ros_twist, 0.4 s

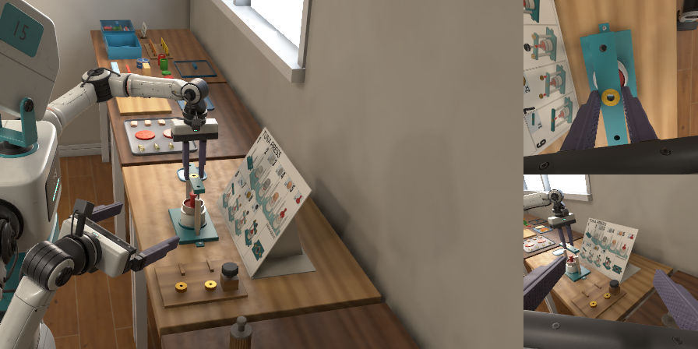R 346 -249 1255, 56 80 -23, 77 -60 -21, 128. L 482 372 1042, 0 -1 -100, -99 -14 0, 32. Base. Camera 368 -1322 1926, 16 87 -46, 99 -15 6

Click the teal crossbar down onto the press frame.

right_twist: {linear: {x: 0.000, y: 0.000, z: 0.000}, angular: {x: 0.00, y: 0.00, z: 0.00}}
right_gripper: {position: 0.128}
left_twist: {linear: {x: -0.002, y: 0.001, z: -0.016}, angular: {x: 0.00, y: 0.00, z: 0.00}}
left_gripper: {position: 0.000}
cmd_vel: {linear: {x: 0.000, y: 0.000}, angular: {z: 0.000}}
